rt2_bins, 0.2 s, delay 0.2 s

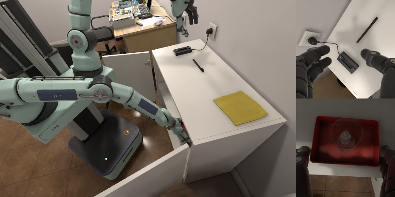R 648 283 479, 35 36 -87, 71 -71 0, 152, tips 0 -92 177, 15 90 178, -15 90 178. L 500 620 1017, 31 34 -89, -4 -93 -36, 68, tips 0 46 176, 15 -45 178, -15 -45 178. Camera 795 -165 1362, -45 49 -74, 83 55 -14

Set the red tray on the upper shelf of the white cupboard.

0 118 117 141 128 128 128 0 128 124 126 128 131 126 128 131 126 128 128 128 128 128 128 139 128 128 128 128 128 128 128 128 128
